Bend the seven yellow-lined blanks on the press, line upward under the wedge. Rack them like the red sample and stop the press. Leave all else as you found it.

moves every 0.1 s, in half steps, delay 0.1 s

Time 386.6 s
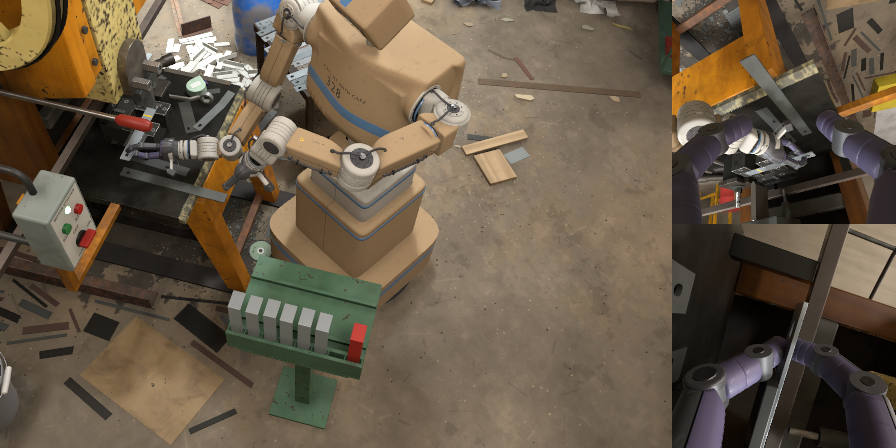C556 R360909586400500492502403474000t500496645i500509645e459884628 L446872532459588523437491423046t500532646i500469646e522814501

hold
Rt500519489i500470482
Rt500506497i500490496
Rt500499500i500501500
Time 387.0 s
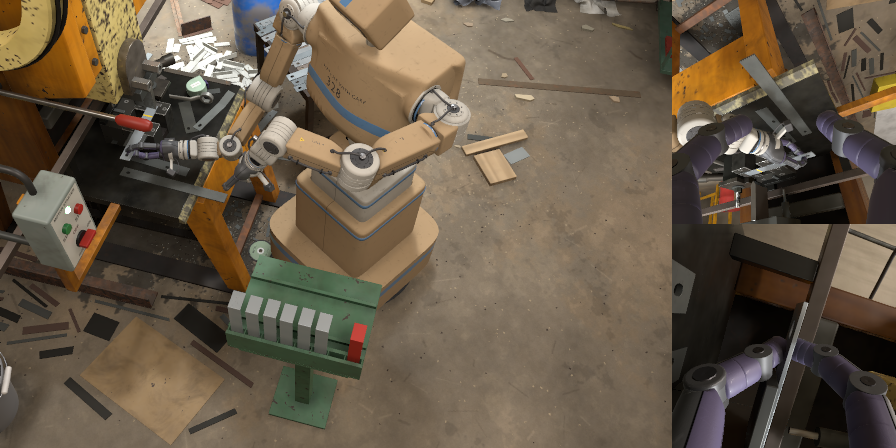C556 R360909586400500492502403474000t500496645i500509645e459884628 L446872532459588523437491423046t500532646i500469646e522814501

Rt500497500i500503500
Rt500494500i500505500
Rt500490499i500508500
Rt500491500i500505501
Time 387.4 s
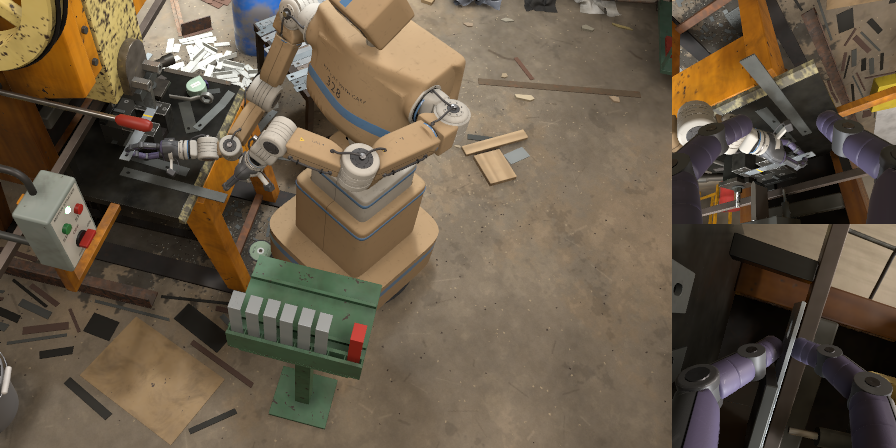C556 R360909586400500492502404474006t500490646i500513646e459884628 L446872532459588523437491423046t500532646i500469646e522814501

Rt500495501i500502501
Rt500499501
R502506498
R510504495
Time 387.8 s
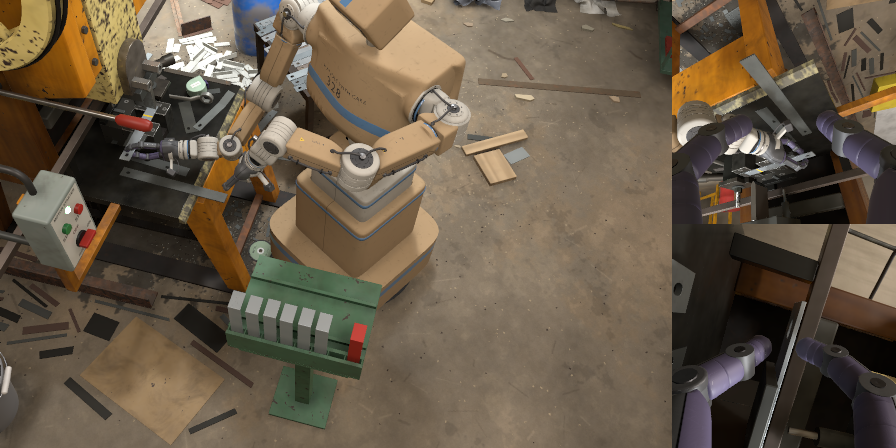C556 R360909586400500492502404474017t500483646i500516647e459884628 L446872532459588523437491423046t500532646i500469646e522814501

R525500490
R539494487502498502500
R551480480504496504500
R556462477509496507500
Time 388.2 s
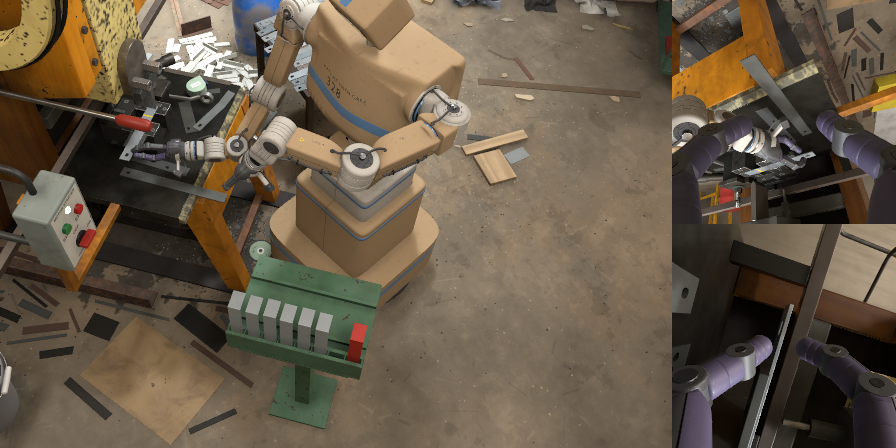C556 R366908584400500491502404473016t500483646i500516647e462886629 L446872532459588523437491423046t500532646i500469646e522814501

R556442473513494511500
R550424472517492513500
R538410475519490517500e496504530
R532400477522488518500e484500529
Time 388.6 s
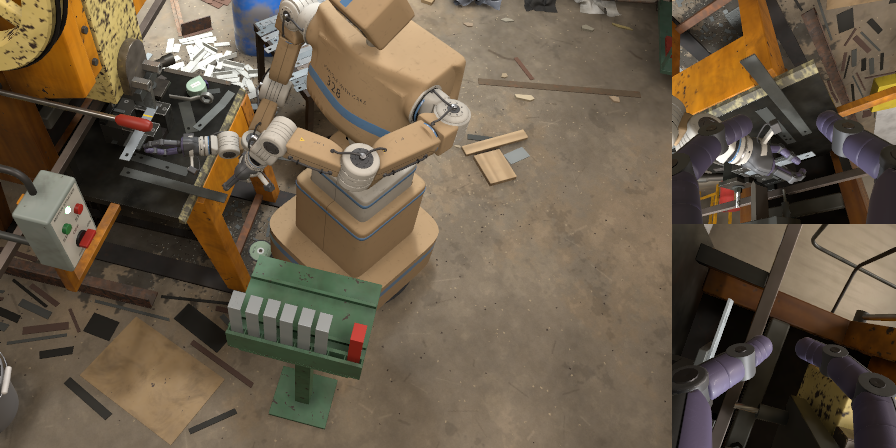C556 R378893578401494486511408463016t500483646i500516647e467888635 L446872532459588523437491423046t500532646i500469646e522814501

R526398478522488520500
R524396476522488520500
R524396476522486520500
R524398478524486520500
